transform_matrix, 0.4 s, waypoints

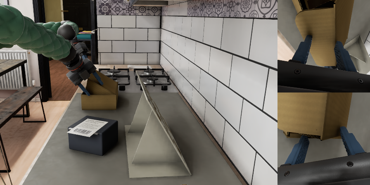R 692 -72 111, 47 38 -80, 75 32 58, 63. L 635 80 156, 46 -38 -80, 74 -34 58, 46. Base. Camera 826 -1186 414, 5 96 -28, 100 -5 1
right matrix: -0.473 0.748 0.466 0.692 0.871 0.316 0.376 -0.072 0.134 0.583 -0.801 0.111; gripper: 0.063
left matrix: 0.494 0.740 0.457 0.635 0.860 -0.339 -0.381 0.080 -0.127 0.581 -0.804 0.156; gripper: 0.046
base: 0.000 0.000 0.000

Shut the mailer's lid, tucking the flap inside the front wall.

right matrix: -0.472 0.749 0.464 0.691 0.872 0.321 0.369 -0.072 0.128 0.579 -0.805 0.107; gripper: 0.064
left matrix: 0.494 0.740 0.457 0.657 0.860 -0.339 -0.382 0.080 -0.128 0.582 -0.803 0.135
